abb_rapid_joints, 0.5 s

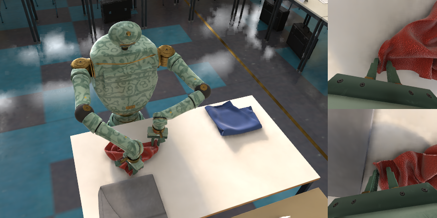R joints 96 11 -113 63 -105 86 -91, 563 -95 814, -9 -4 -100, -90 -43 10, 23. L joints 86 29 -99 106 102 -88 89, 427 76 814, -3 -9 -100, -28 -95 10, 24. Torso joints 282. Base. Camera 1441 -277 2150, -67 26 -70, 32 95 4
T_ROB_R: MoveAbsJ [95.8,11.4,-112.5,63.0,-105.1,86.1,-90.7], vmax, fine, tool0;
T_ROB_R: g_MoveTo 23.5;
T_ROB_L: MoveAbsJ [85.6,28.8,-99.0,106.4,101.9,-87.9,88.9], vmax, fine, tool0;
T_ROB_L: g_MoveTo 23.8;
Set_torso [281.9];
Set_base [0.0,0.0,0.0];

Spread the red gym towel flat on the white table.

T_ROB_R: MoveAbsJ [95.5,10.9,-113.1,61.8,-104.1,88.0,-92.8], vmax, fine, tool0;
T_ROB_R: g_MoveTo 14.8;
T_ROB_L: MoveAbsJ [84.4,29.1,-98.2,106.3,101.2,-86.1,87.6], vmax, fine, tool0;
T_ROB_L: g_MoveTo 14.9;
Set_base [0.0,-0.2,0.0];
